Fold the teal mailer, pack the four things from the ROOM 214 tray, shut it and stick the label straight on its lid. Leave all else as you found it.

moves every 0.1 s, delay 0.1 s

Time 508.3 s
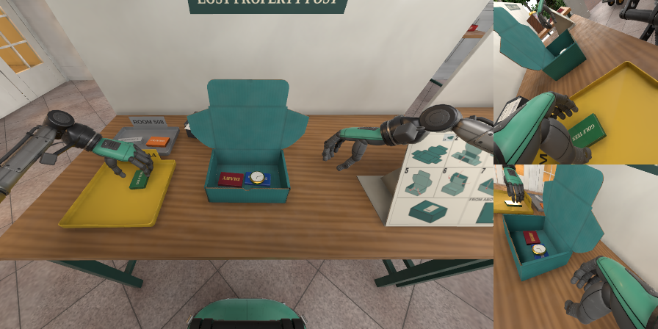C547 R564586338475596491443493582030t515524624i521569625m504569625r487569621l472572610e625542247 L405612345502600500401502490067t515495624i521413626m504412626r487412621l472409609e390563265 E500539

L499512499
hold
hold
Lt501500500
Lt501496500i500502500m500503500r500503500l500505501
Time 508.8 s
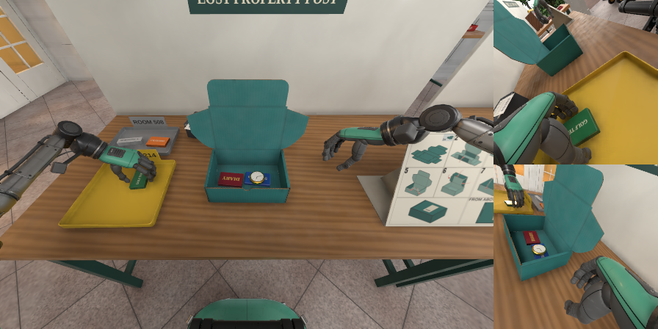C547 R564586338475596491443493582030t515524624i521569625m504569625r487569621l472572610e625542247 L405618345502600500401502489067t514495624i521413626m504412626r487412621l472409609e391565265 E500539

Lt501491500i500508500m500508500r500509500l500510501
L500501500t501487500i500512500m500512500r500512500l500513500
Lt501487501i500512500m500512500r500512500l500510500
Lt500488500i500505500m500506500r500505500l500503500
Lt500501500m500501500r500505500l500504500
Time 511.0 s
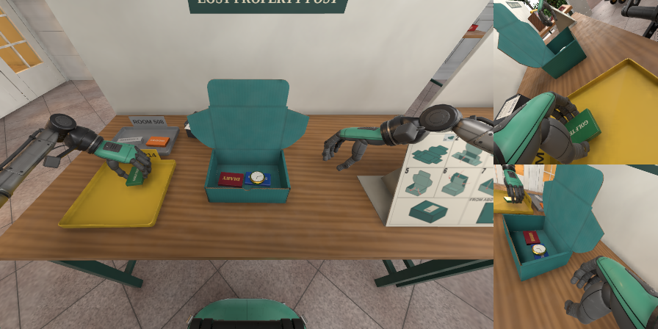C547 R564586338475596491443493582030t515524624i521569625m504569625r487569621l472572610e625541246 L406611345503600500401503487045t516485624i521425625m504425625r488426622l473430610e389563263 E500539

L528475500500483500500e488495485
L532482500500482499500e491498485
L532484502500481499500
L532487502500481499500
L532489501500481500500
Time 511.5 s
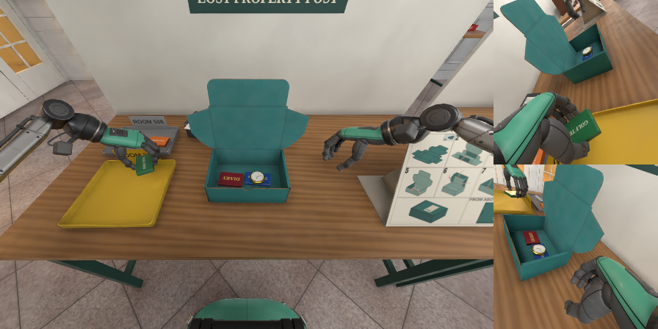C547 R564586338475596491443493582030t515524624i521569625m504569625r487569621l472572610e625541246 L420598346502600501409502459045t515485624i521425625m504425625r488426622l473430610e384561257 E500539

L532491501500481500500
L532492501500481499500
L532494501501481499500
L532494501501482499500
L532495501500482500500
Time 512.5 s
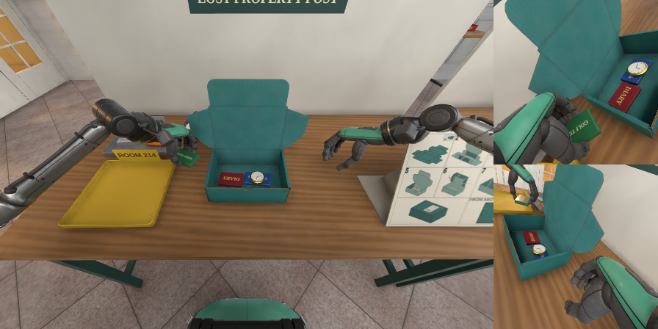C547 R564586338475596491443493582030t515524624i521569625m504569625r487569621l472572610e625541247 L455592347501600502455503411045t515485624i521425625m504425625r488426622l473430610e390566262 E500539

L553501499500484500500t499483497i501510498m500505499r500503499
L553504498500486500500
L547516499500488500500
L538529499500491500500
L523543499500495500500e517514497
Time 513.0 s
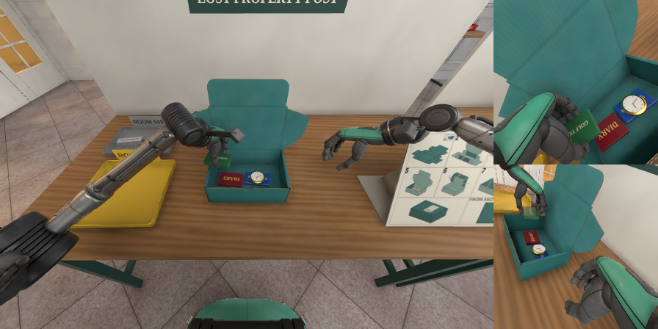C547 R564586338475596491443493582030t515524624i521569625m504569625r487569621l472572610e625541246 L482594346501600502482503402045t515486624i522426625m504426625r487426621l473430610e410575275 E500539

L510548499500498500500e505513490
L502538499e500510490
L500524499e499507493
L499513500e499503496
L499508500
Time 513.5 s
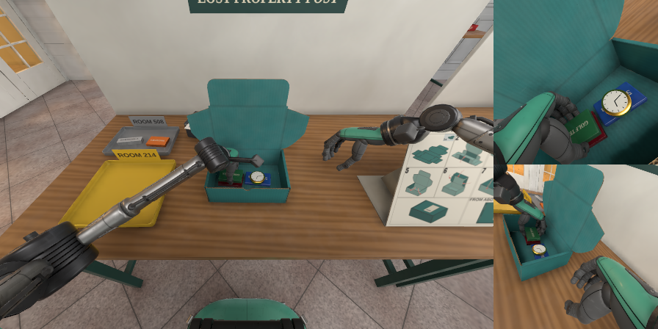C547 R564586338475596491443493582030t515524624i521569625m504569625r487569621l472572610e625541246 L488613346500600502487502401045t515486624i522426625m504426625r487426621l473430610e415581272 E500539

L500504500
hold
hold
hold
R488481505501503502500t500499500i500501500m500501500r500502500l501501500 Lt500491500i500504500m500502500r500501500
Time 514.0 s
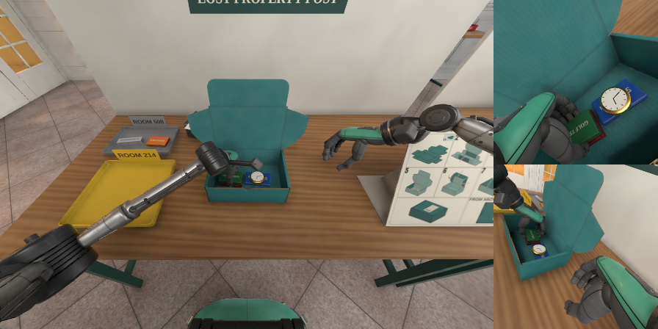C547 R564586338475596491443493582030t515524624i521569625m504569625r487569621l472572610e625541247 L488615346500600502486502401045t515486624i522426625m504426625r487426621l473430610e415581272 E500539

R476462511501507504500 Lt500499500i500500501m500500501r500500501
R469453513501509505500 L499500500t500501500i500499500m500499500r500499500l500499500
R469454513501509506500 L499499500t500501500i500499500m500498500r500498500l500498500
R470454513502509506500 L500491500t500502499i500498499m500498499r500498499l500497500
R471454513502509506500 L500482499t500502500i500497500m500497500r500497500l500496500
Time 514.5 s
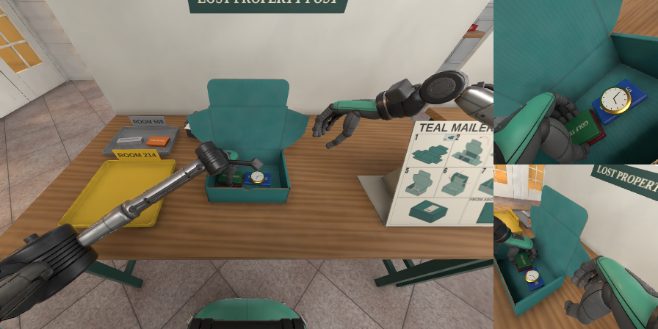C547 R551566343467594496455487588032t515524624i521570625m504570625r487571621l473573610e623542253 L488615346500600502486502401049t515488624i522424626m504424626r487424622l473428610e415581272 E500539

R470453512502509506500 L500474499t500506500i500492500m500492500r500491500l500491500
R470454512502508505500e486492528 L500471500t500503501l501489500
R469455513502508505500 L500470500i499495500
R468458516501509506500 L499468500l500495500
R465467522502510507500 L493460501500499498500t501499500l499496500
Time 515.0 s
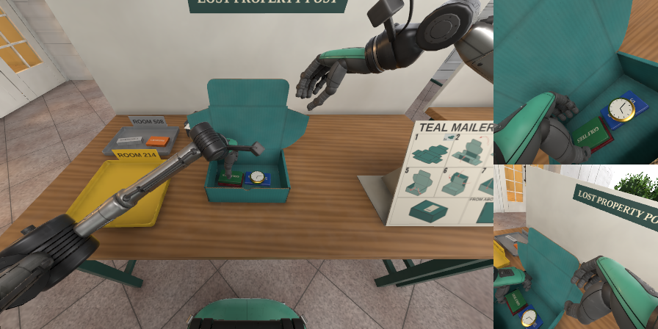C547 R534542350458590505471481594032t515524624i521570625m504570625r487571621l473573610e616540266 L488601346500600502486502401062t514492625i521416625m504416626r487415622l473416610e415578275 E500539

R463477529502511507500 L485452502500499496500e491484508
R461489535502512507500 L472452503499499493500t500499500
R463497536502511507500 L463456504499498491500
R476502523502507504500 L457460504498498489500l500499499
R492501508 L456460505498498489500
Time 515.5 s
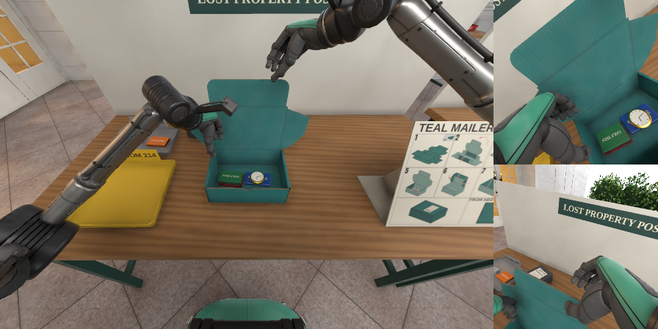C547 R516534367449584516491477597032t515524624i521570625m504570625r487571621l473573610e601538283 L476578347512599502490503401061t515491625i521416625m504416625r487415622l472412610e409572277 E500539

L457460504499498489500l500501500
R502500499 L458462506499498489500l500501500
L461468516498498488500
L466475529498497488500
L479490543499498489500
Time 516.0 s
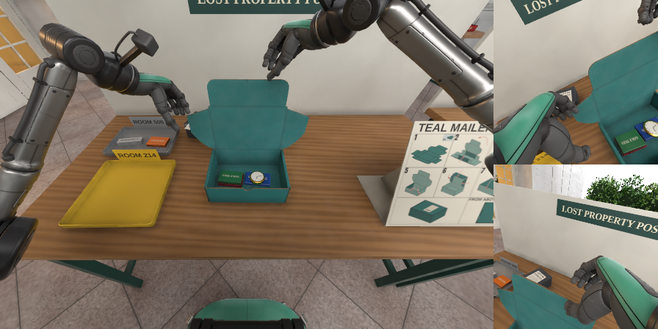C547 R515534368449584517493476597032t515524624i521570625m504570625r487571621l473573610e599539285 L455559353532595499494501400061t515491625i521416625m504416625r487415622l473413609e399566273 E500539

L492503552499498491500
L500511556499498492500
L502512553500498493500
L501509533
L501504512501499499500
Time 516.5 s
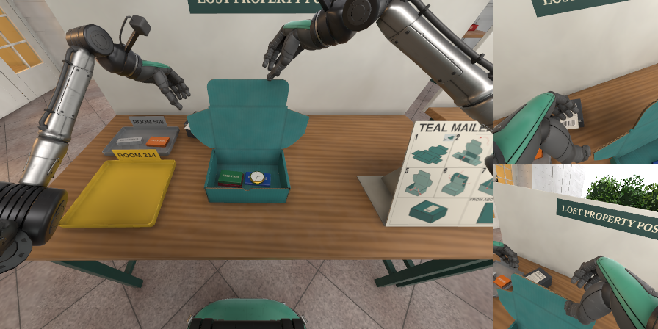C547 R515534367449584517493476597032t515524624i521570625m504570625r487571621l473573610e599539285 L452561379547588498496500400061t515491625i521416625m504415625r487415622l473413609e408561283 E500539

hold
hold
hold
hold
hold
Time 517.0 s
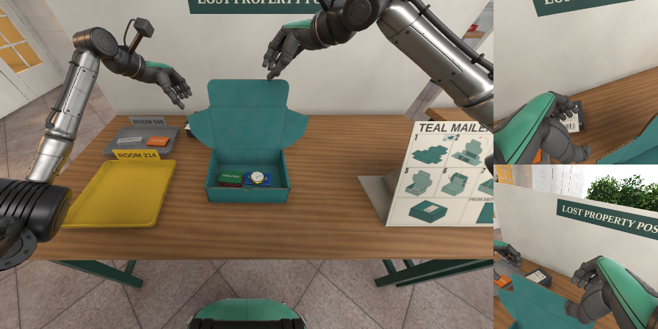C547 R515534367449584517493476597032t515524624i521570625m504570625r487571621l473573610e599539285 L452561380547588499497500400061t515491625i521416625m504415625r487415622l473413609e410561285 E500539

L500500500
hold
L501500500
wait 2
R497510496502499501500t500505500i500496500m500496500r500496500l499496500 L501503500t500495500i500505500m500506500r500506500l500506500
R495520493503499501500 L503507499t500489500i500511500m500511500r500511500l500512500
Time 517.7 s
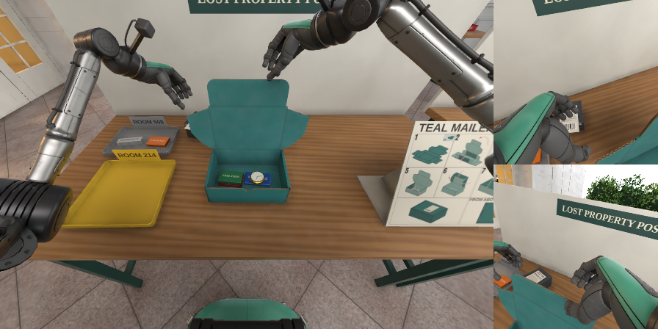C547 R515534367449584517493476597032t515524624i521570625m504570625r487571621l473573610e599539285 L452562380547588499497501400061t515491625i521416625m504415625r487415622l473413609e410561285 E500539

R496523495i500496500m500496500r500496500l500496500 L504509498t500489500i500512500m500512500r500512500l500512500
R499518498501500500500t500504500i500496500m500496500r500496500l500494500 L505509498t500490500i500505500m500506500r500505500l500505500
R500513499t500504500i500496500m500496500r500496500l500494500 L504508499500499500500t500497500i500504500m500504500r500504500l500503500
R500508500i500496500m500496500r500496500l500494500 L504509499t500497500i500503500r500503500
Rt500504500i500496500m500496500r500496500l500494500 L504509499t501492498i500506499m500504499
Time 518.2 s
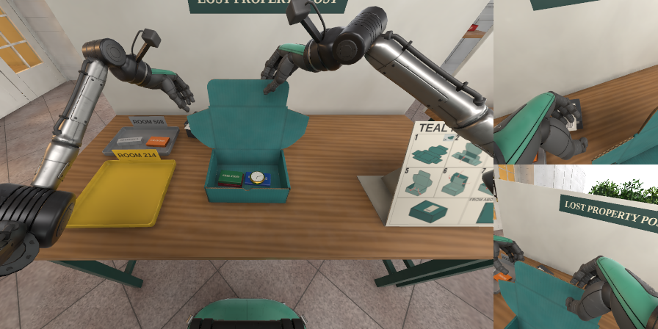C547 R514544366448583519492473596018t515530624i521564625m504564625r487565621l472565610e601544282 L454566380547588499498501400036t515478625i521427626m504428626r487427622l473425609e410564283 E500539

Rt500504500i500496500m500496500r500496500l500494500 L504509499t500499500i500501500m500501500
Rt500504500i500496500m500496500r500496500l500494500 L504508499t500501500
Rt500504500i500496500m500496500r500496500l500494500 L504509499
Rt500504500i500496500m500496500r500496500 L504509499
Rt500504500i500495500m500495500r500496500 L504508499
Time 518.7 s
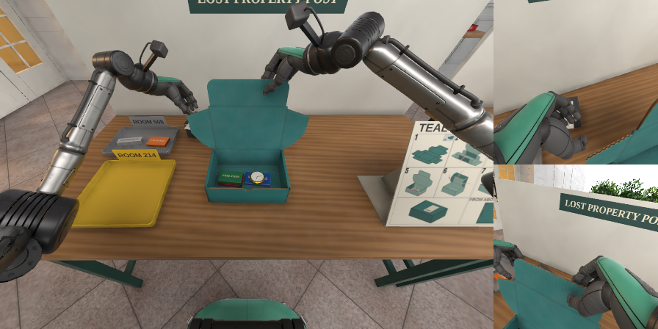C547 R514545366448583519492473596006t515536624i521558625m504557625r487559621l472555610e601544282 L456571379547588499498500400031t515476624i521430625m504430625r487429622l473427609e411566282 E500539

Rt500504500i500495500m500495500r500495500 L503504500
R500501499t500501500i499499500m500501500r500495500l500498500
R500504499t502517493i499491496m500498498r500495500
R500508500t504532483i498482491m501493496e502500498
R500510500t506540474i498475486m501489494
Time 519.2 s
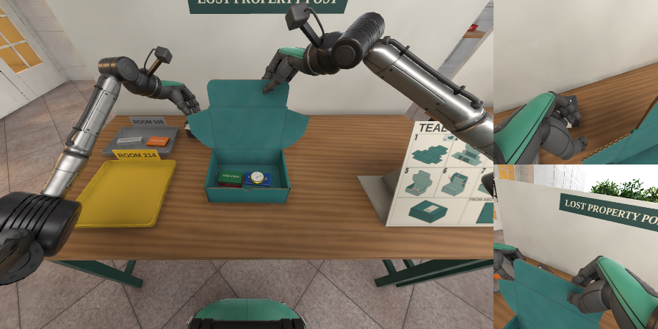C547 R514545366448583519492473596000t516540624i521556626m504553625r487551622l472552610e601544282 L457573380547588499498501400032t515477624i521430626m504430626r487429622l473427609e411567282 E500539

R500512500t505536477i499474486r501494497
Rt504534479i500473486m500488494r502493496 L500501500
Rt502533480
R499510501r501494497
hold
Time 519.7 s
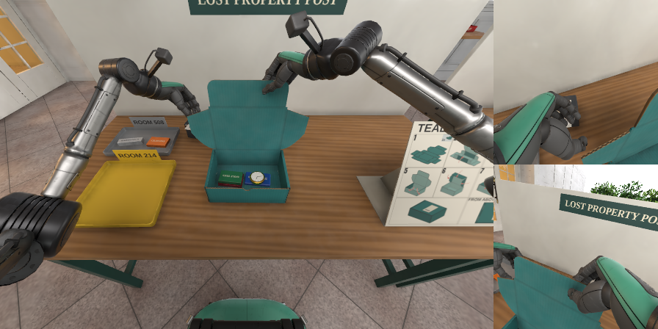C547 R514546366448583520492471596000t518545622i522557626m504553624r488550621l472552610e602545282 L457573380547588500498501400032t515477624i521430626m504430626r487429622l473427609e411568282 E500539

hold
hold
L495500481500498494500
R499511501t500533480 L490500461500496489500
L493500454500496487500e474523458
L502499460500496486500e481520462
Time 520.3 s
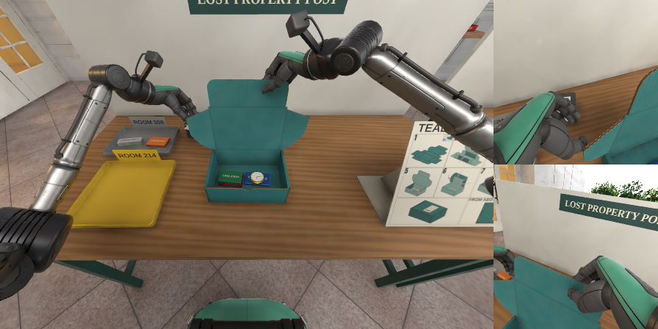C547 R514546366447583520492471595000t518545622i522557626m503553624r487549621l472552610e602545281 L455573372554584501501501400031t515476624i521430626m504430626r487429622l473427609e406572275 E500539

L512501467500494486500
Rt499532480i497472485m501488493 L518502473500491487500t500504501
L522502480500488489500
L524502485501485490500t501504501
Rt498532481 L526502491501483493500t501501500
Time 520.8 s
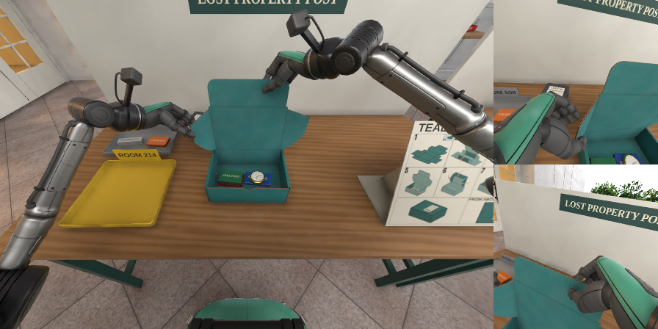C547 R514546366447583520492471596000t518545622i522557626m501552624r487549621l472551610e602545282 L462572355571570512516500401032t514477624i521429626m504430626r487429622l473427609e402583258 E500539

L527501495501482496500t500499500
L525501498500481498500
L522501500500481499500i501502500
Rt497531482i497471485m504488493 L520501503500481500500
L519501505500481500500
